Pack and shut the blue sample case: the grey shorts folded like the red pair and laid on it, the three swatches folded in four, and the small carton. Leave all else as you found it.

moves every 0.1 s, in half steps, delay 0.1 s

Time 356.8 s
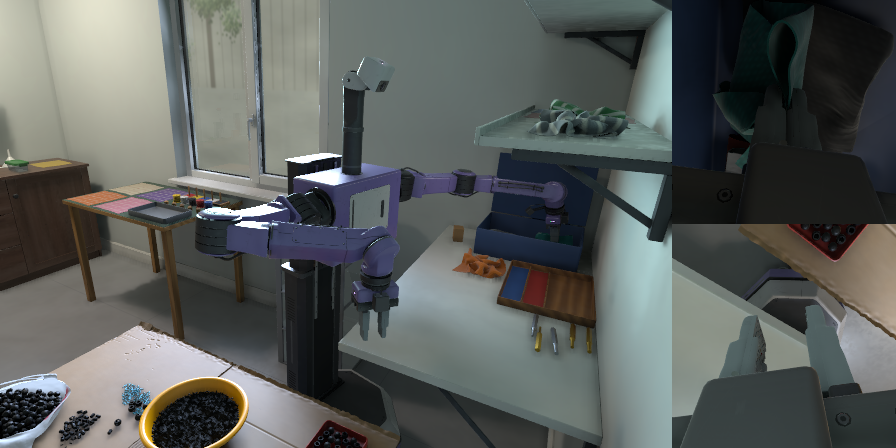C519 R524638445500600500403500474033e440576447 L724648624528595517449529419005e626590630

L489520482
hold
hold
hold
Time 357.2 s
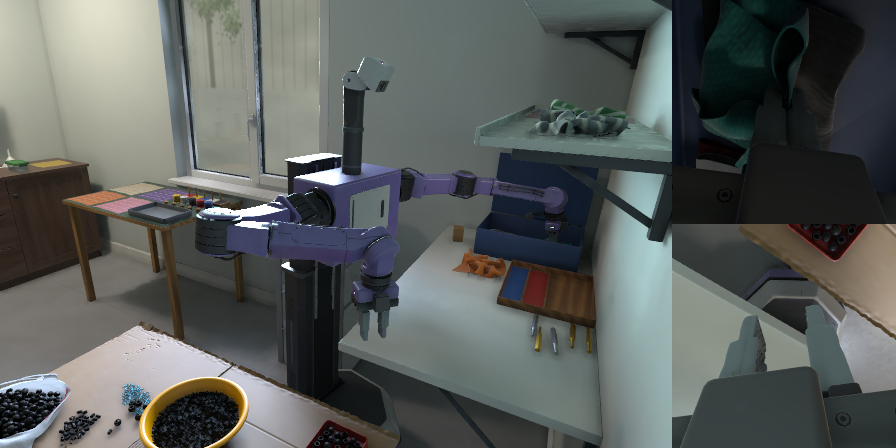C519 R524638445500600500403500474033e440576447 L722652621525596514448526418005e626591630

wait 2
L495512491497500503500
L491522484493500504500
L491522484
L496512493
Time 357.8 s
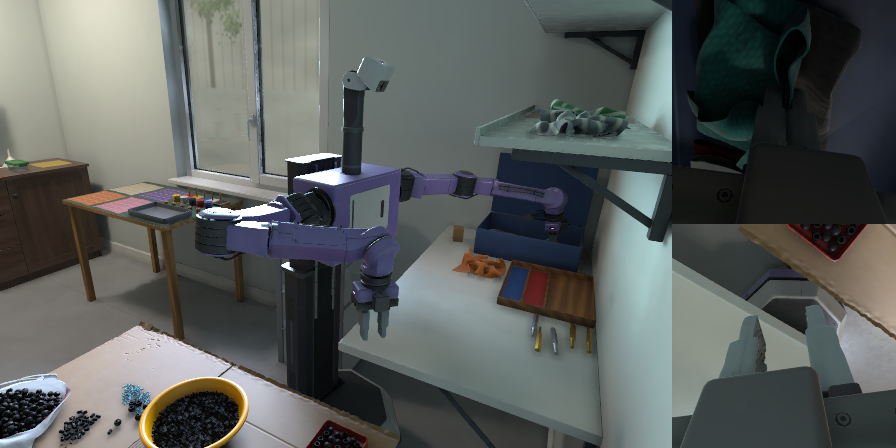C519 R524638445500600500403500474033e440576447 L721654620524596513448524418005e626592629

hold
L498500501
hold
hold
L498500499499500502510
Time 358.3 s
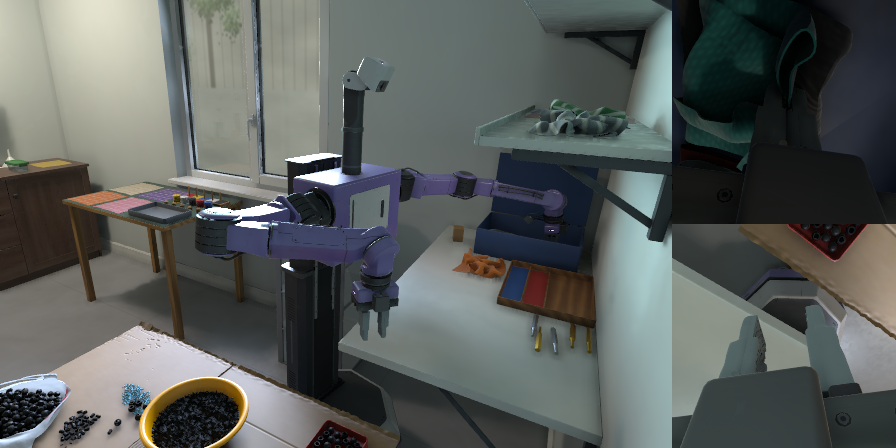C519 R524638445500600500403500474033e440576447 L720655619523597511448522418005e626592629

L496500495497500503511
L496498493495500504500
L496498493495500504508
L496498493495500504500
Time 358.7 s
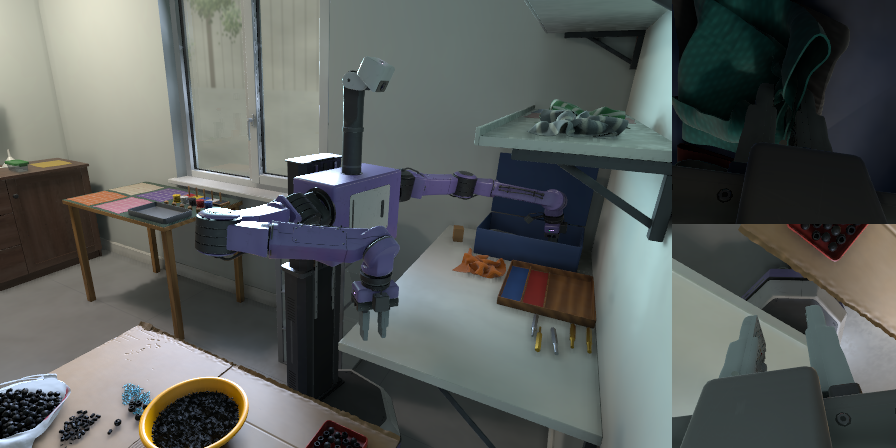C519 R524638445500600500403500474033e440576447 L720655618522597510448520417016e626592629

L495500491495500504500
L489500484491500505500
L485502475487500506500
L481502470483500507500
